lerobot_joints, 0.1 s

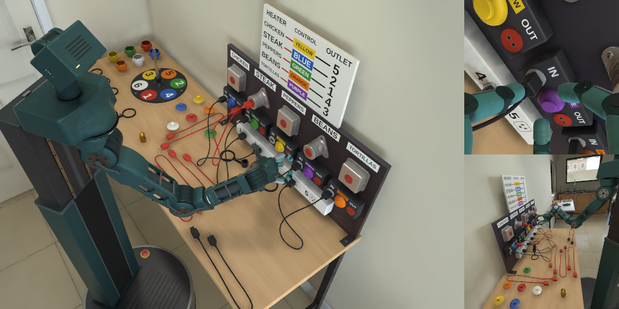R joints -25 31 91 52 -100 26, 539 389 221, 49 77 -40, 84 -29 47, 40, tips 0 -29 153, 24 14 152, -24 14 152. Torso joints 675. Base. Camera 704 -571 1308, -25 63 -73, 92 38 1
{"j1.pos": -25.1, "j2.pos": 31.2, "j3.pos": 91.4, "j4.pos": 51.7, "j5.pos": -99.6, "j6.pos": 26.4, "grip.pos": 27, "thumb_x.pos": 0.0, "thumb_y.pos": -28.7, "thumb_z.pos": 152.8, "index_x.pos": 24.1, "index_y.pos": 13.9, "index_z.pos": 152.4, "middle_x.pos": -24.3, "middle_y.pos": 14.0, "middle_z.pos": 152.4, "t1.pos": 674.7, "forward.pos": 0.0, "left.pos": 0.0, "turn_left.pos": 0.0}

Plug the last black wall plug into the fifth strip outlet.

{"j1.pos": -25.3, "j2.pos": 30.9, "j3.pos": 92.0, "j4.pos": 51.4, "j5.pos": -100.1, "j6.pos": 26.1, "grip.pos": 27, "thumb_x.pos": 0.0, "thumb_y.pos": -28.7, "thumb_z.pos": 151.9, "index_x.pos": 24.5, "index_y.pos": 13.7, "index_z.pos": 152.4, "middle_x.pos": -25.0, "middle_y.pos": 14.9, "middle_z.pos": 152.5, "t1.pos": 674.7, "forward.pos": 0.0, "left.pos": 0.0, "turn_left.pos": 0.0}
